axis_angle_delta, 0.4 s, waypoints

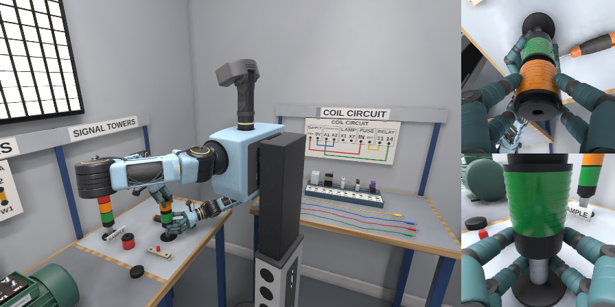R 356 172 53, 42 90 -13, 91 -42 0, 42, tips 19 -28 130, 19 30 130, -19 17 131, -19 -16 131. L 358 176 184, -7 -36 -93, 98 -20 0, 31, tips 19 23 129, 19 -24 130, -19 -23 131, -19 23 130. Base. Camera -428 721 674, 58 -76 -29, -80 -61 -2

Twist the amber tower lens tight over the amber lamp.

right position: 0.0 -0.1 0.0; rotation: -0.29 -0.38 0.88 0.2; gripper: 2.8; thumb: 0.0 3.2 -1.3; index: 0.2 -4.7 -2.9; middle: 0.2 -4.3 -2.8; ring: 0.1 4.3 -3.2
left position: 0.0 0.0 -1.2; gripper: 1.7; thumb: -0.1 -3.0 -1.4; index: 0.0 4.4 -2.8; middle: 0.0 4.4 -2.8; ring: 0.0 -4.3 -2.7
base: 0.0 0.0 0.0
